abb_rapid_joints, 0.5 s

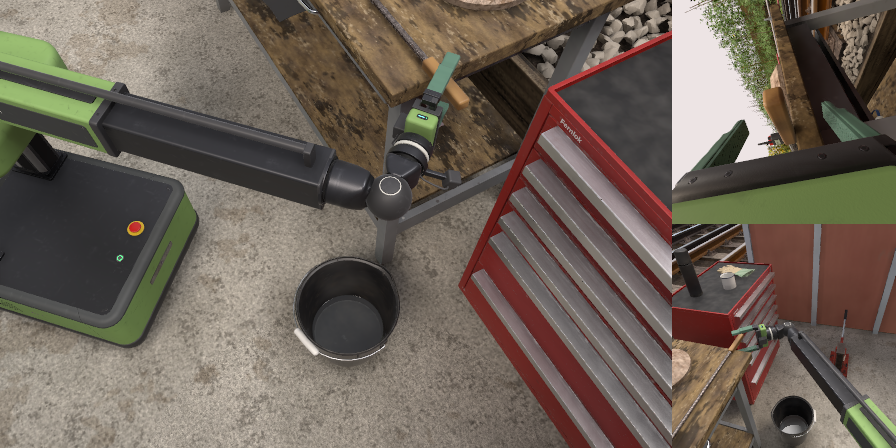R joints 2 362 90 -84 0, 971 215 910, 15 99 0, 0 0 -100, 110. Torso joints 411. Camera 998 -493 1663, -16 45 -88, 96 29 -2
MoveAbsJ [2.4,362.1,89.9,-83.6,0.0], vmax, fine, tool0;
g_MoveTo 109.6;
Set_torso [410.9];

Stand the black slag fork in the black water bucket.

MoveAbsJ [1.4,369.3,90.3,-82.6,-0.2], vmax, fine, tool0;
g_MoveTo 34.4;
